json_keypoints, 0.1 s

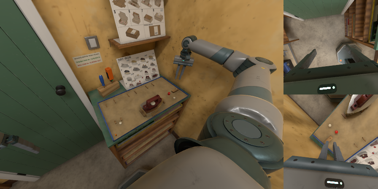R 489 -654 183, 0 1 -100, 81 59 0, 20. L 496 344 143, 0 0 -100, 0 -100 0, 128. Base. Head -34 44. Camera 122 -47 623, 59 -40 -70, -56 -83 0
{"right": {"points": [489.8, -654.5, 303.2, 473.4, -665.5, 183.2, 505.6, -641.9, 183.2]}, "left": {"points": [496.4, 343.9, 263.0, 496.2, 269.9, 143.0, 496.1, 417.9, 142.9]}, "base": [0.0, 0.0, 0.000], "head": [-0.597, 0.774]}

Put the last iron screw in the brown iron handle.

{"right": {"points": [493.6, -696.6, 269.2, 474.9, -702.8, 149.2, 512.8, -690.5, 149.3]}, "left": {"points": [496.3, 343.9, 262.7, 496.2, 269.8, 142.7, 496.1, 417.8, 142.6]}, "base": [-0.1, 0.0, 0.000]}
